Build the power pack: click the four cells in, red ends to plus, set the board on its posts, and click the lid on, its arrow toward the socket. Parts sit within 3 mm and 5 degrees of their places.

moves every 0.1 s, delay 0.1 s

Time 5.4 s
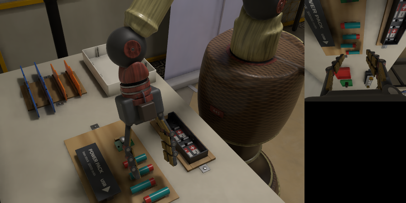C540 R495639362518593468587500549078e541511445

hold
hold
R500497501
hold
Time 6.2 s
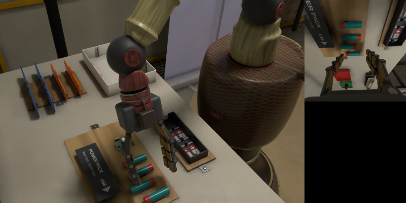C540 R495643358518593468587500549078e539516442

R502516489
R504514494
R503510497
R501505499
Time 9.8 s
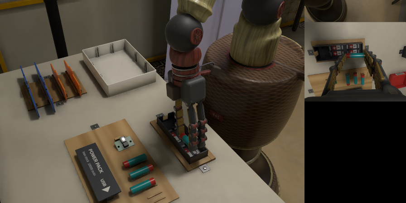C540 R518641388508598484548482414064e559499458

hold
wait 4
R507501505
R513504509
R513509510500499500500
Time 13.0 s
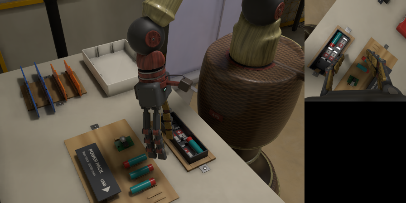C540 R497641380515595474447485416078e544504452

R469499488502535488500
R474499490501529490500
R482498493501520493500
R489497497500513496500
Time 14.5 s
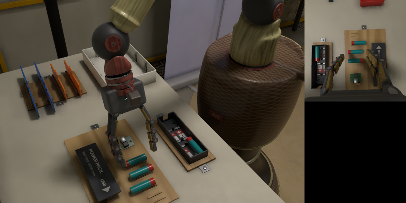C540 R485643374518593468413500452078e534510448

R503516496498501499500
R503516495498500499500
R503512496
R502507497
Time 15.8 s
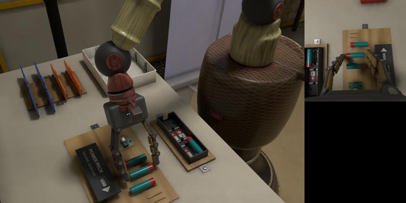C540 R486650371519592466412500452068e531514445

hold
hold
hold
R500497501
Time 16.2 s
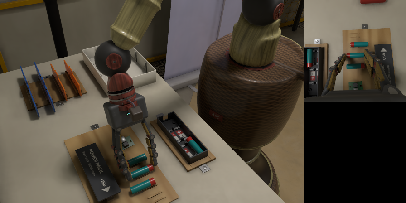C540 R486650372519592466412500452064e531514445

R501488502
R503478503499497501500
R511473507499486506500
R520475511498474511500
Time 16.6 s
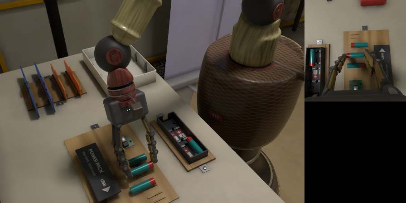C540 R488643373518593467417496444065e536510448

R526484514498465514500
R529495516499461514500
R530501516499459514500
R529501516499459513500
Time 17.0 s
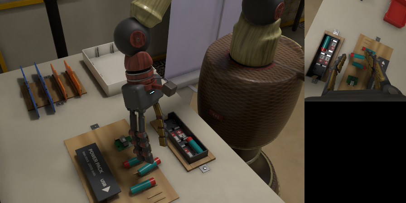C540 R498640378514595473455482413060e546504453

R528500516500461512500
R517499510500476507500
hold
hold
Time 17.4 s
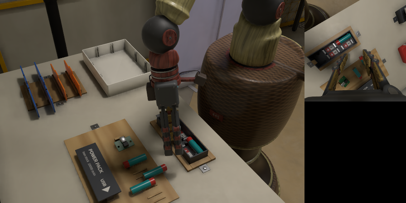C540 R508640383511597478501478402054e552501455

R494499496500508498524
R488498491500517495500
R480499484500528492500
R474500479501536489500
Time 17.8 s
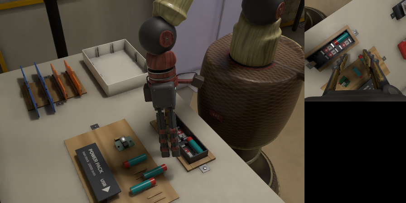C540 R504640380512596476482479404056e548503452

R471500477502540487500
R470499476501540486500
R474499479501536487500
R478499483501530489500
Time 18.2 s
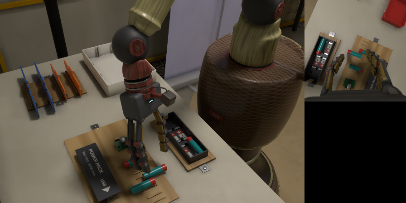C540 R490641368517594470424493435078e538509446

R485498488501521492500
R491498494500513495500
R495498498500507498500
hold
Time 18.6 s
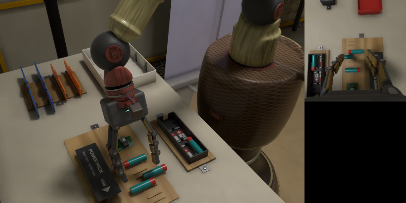C540 R486641364518593467412501453078e534512444

R500498501
hold
hold
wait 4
R502505499498499500500
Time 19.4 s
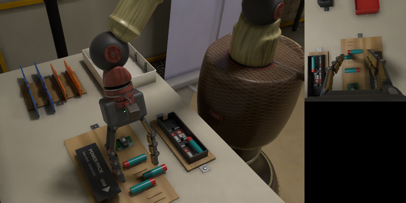C540 R485641364518593467411501454078e534512444

R503511497498498499500
R504516496498498499500
R503516495
R504513497
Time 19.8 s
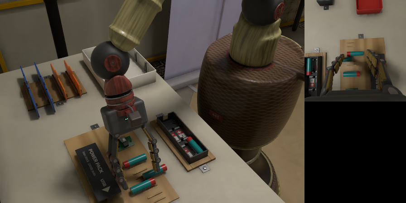C540 R487649361519592465412500452078e532516441

R503507498499500500500
hold
R500500501
hold
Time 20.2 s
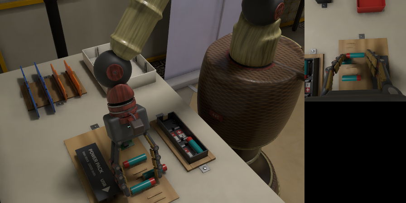C540 R487650361519592465412500452078e531517440

hold
hold
hold
R500498501500500500476
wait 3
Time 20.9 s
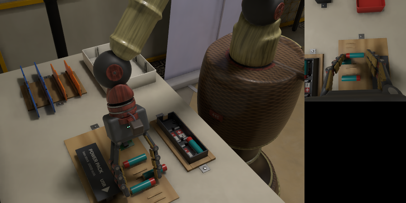C540 R487650361519592465412500452074e531517440

hold
hold
hold
hold
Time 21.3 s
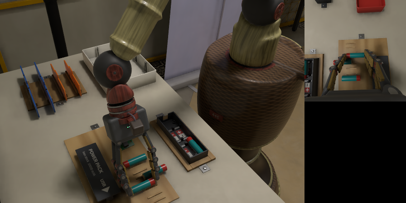C540 R487650361519592465412500452064e531517440

R501492502
R501482502500499500500
R505475506499492503500
R514473514498480509500
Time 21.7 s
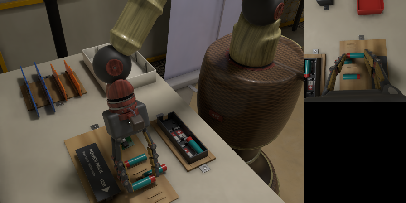C540 R488644362519592465415498448064e534514442

R523479521498470513500
R527489525499463515500
R528498526499460515500
R528501526499459514500
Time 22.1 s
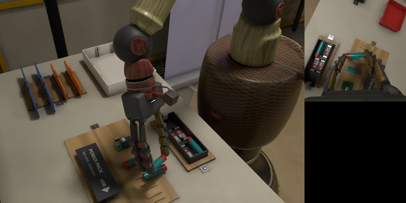C540 R501640373514595473462480410064e544506449

R528500527500458513500
R528500527500458512500
R527500525500461511500
R524500522501466509500
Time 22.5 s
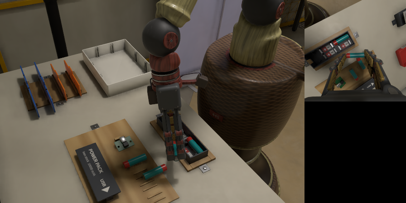C540 R511640382511597479518478404064e554501455

R518499517501473507500
R512499511501482504500
R506498507501490502500
hold
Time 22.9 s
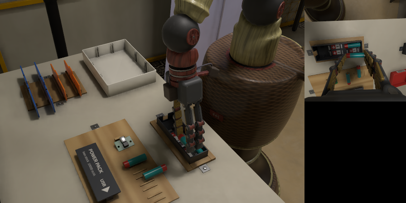C540 R517640388509598484547482414064e558499457

hold
hold
hold
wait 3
R502504502
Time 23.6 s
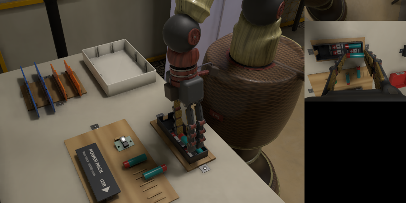C540 R517640387509598484547482414064e558499457

R503510503499499500500
R502512503
R500510503
R500508502
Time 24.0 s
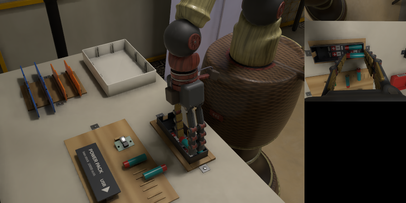C540 R518645388509598484548481414064e557501456

R500505501
R500502501
hold
hold
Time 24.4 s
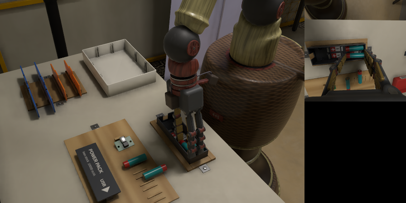C540 R518648388509598484548481414064e556502455

R501498501500500500514
hold
hold
hold
hold
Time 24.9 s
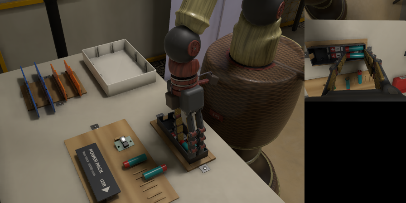C540 R518648388509598484548482414066e556502455

hold
hold
hold
R500497501
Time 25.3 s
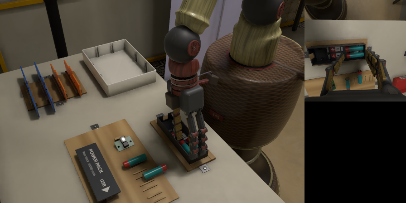C540 R518647388509598484548482414078e556502455

R499489501500501500500
R498481501500504499500
R491481496500516497500
R484487492501530494500
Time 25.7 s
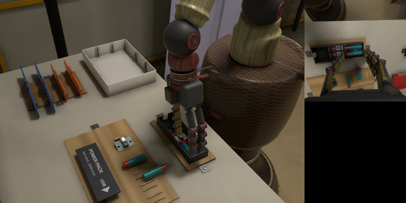C540 R516642387509598483538481409078e557500457

R479494488502538491500
R477498487502541490500
R477499488502541490500
R478498488502541491500
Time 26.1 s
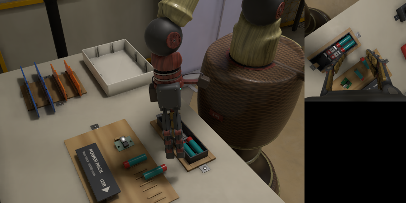C540 R505641381512597479470484406078e550502453

R478498488503541490500
R478498488503540490500
R480499490503535491500
R484499492502529492500
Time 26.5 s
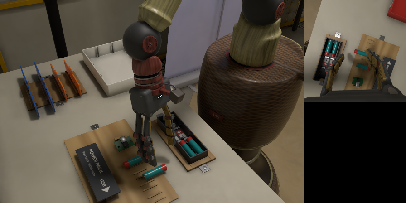C540 R496641375514596476423496437078e543505449

R489498494501521495500
R494498497501513497500
R497498499500506499500
hold
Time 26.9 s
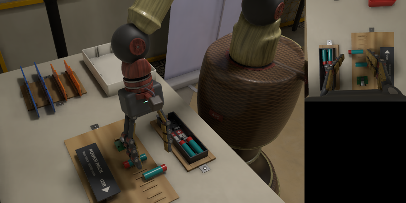C540 R494641373514596475413500451078e541507448

R500498502
hold
hold
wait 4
R501505499499500499500
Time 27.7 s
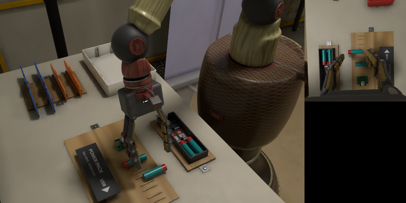C540 R494641374514596475413500451078e541506448

R502512498498500499500
R502517497498500499500
R502515496498499499500
R503512497
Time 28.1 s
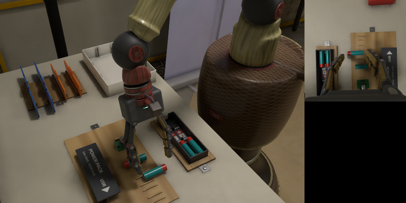C540 R495647372516595473413501450078e538510445

R502508499
hold
R500499501
hold
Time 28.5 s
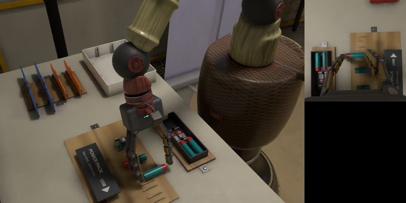C540 R495650371516595472413500450078e537511444

hold
R500498501500500500477
hold
hold
hold
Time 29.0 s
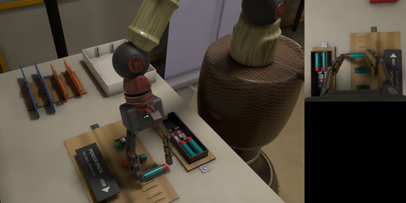C540 R495650371516595473413501450072e537511444

hold
hold
hold
hold
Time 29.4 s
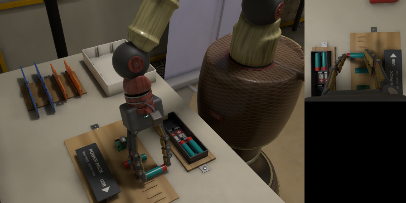C540 R495650371516595473413501450064e537511444

R500493502
R500484502
R503476507499493503500
R507473516498480507500
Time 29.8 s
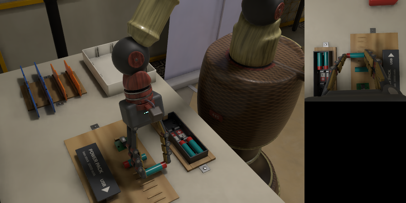C540 R495645372516595473415499447064e540508446

R511479525497469510500
R513490530497462511500
R514498532498459511500
R514500531498459511500
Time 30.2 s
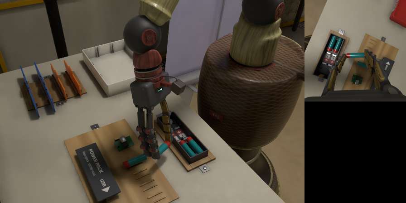C540 R501639384513596476456484412064e548502455

R514501531498458511500
R514501532499458511500
R513500530499461510500
R512499526499466508500
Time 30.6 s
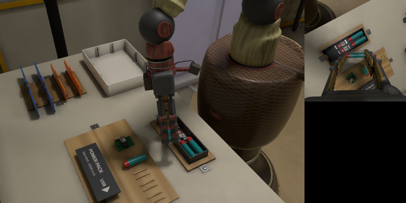C540 R507640398510598481525479405064e554499462

R508499520500473506500
R506500514500482503500
R503499508500490501500
hold
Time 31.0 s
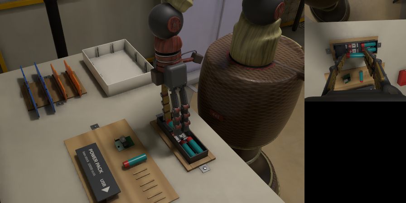C540 R509641403509598483547481414064e557498465

hold
hold
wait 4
R507502506500500501500
R514505511
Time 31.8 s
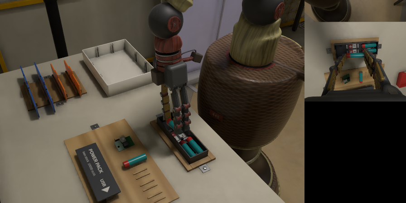C540 R509641403509598484547481414064e558498465

R514508511
R510511508
R505512504
R501509501
